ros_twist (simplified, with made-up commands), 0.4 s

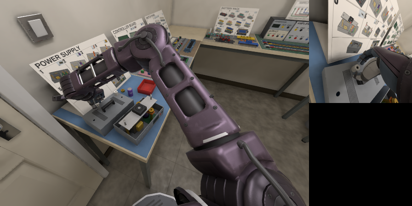R 583 -5 86, 0 0 -100, 92 -39 0, 32, tips 13 17 105, 20 62 105, 5 61 106, -9 35 48, -19 35 44. Base. Head -31 46. Camera 121 -42 483, 60 -36 -72, -51 -86 0

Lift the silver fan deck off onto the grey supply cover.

twist: {linear: {x: -0.063, y: -0.069, z: 0.031}, angular: {x: 0.00, y: 0.00, z: 1.07}}
gripper: {position: 0.055}
thumb: {thumb_x: 0.000, thumb_y: 0.007, thumb_z: 0.003}
index: {index_x: 0.000, index_y: -0.001, index_z: 0.002}
middle: {middle_x: 0.000, middle_y: -0.003, middle_z: 0.003}
ring: {ring_x: 0.003, ring_y: -0.005, ring_z: 0.004}
little: {little_x: 0.002, little_y: -0.001, little_z: 0.005}
cmd_vel: {linear: {x: 0.000, y: 0.000}, angular: {z: 0.000}}
head: {pan: 0.00, tilt: 0.00}
